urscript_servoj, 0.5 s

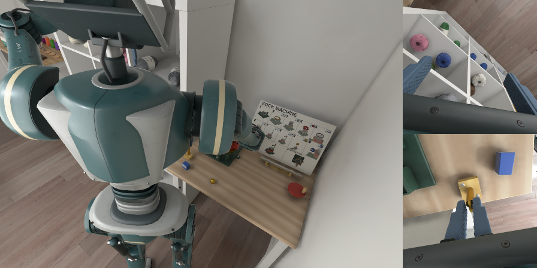R joints 38 31 -67 101 47 -90 1, 387 -117 88, 0 0 -100, -86 51 0, 11. L joints 113 37 -98 83 107 -98 46, 510 204 457, 0 0 -100, 0 100 0, 110. Torso joints 504. Base. Camera -343 -182 801, 76 0 -65, 6 -100 6
servoj([0.6681, 0.5351, -1.1613, 1.7585, 0.8196, -1.5783, 0.0169]) # right
rq_move(230) # right
servoj([1.9714, 0.6543, -1.7153, 1.4519, 1.8738, -1.7094, 0.7961]) # left
rq_move(0) # left
set_torso([0.504])
set_base([0.000, 0.000, 0.0000])

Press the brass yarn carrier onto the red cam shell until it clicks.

servoj([0.6795, 0.5407, -1.1515, 1.7847, 0.8340, -1.6044, 0.0266]) # right
rq_move(255) # right
servoj([1.9716, 0.6548, -1.7153, 1.4528, 1.8738, -1.7093, 0.7964]) # left
